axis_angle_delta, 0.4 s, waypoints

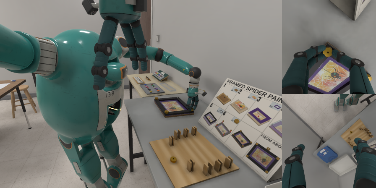R 370 -286 1195, 0 0 -100, 0 100 0, 126, tips 0 -75 146, 12 74 147, -12 74 147. L 441 416 803, 3 0 -100, -34 -94 -1, 16, tips 0 16 144, 12 -17 145, -12 -17 145. Base. Camera 529 -545 1264, -39 84 -37, 91 42 -1

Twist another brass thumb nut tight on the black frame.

right position: -0.1 0.0 -0.1; index: 0.0 0.0 0.0; middle: 0.0 0.0 0.0
left position: -0.1 0.2 0.2; rotation: 0.01 -0.03 -1.00 23.8; gripper: 0.1; thumb: 0.0 -1.8 -0.8; index: 0.0 1.5 -0.6; middle: 0.0 1.5 -0.6
base: 0.0 0.0 0.0
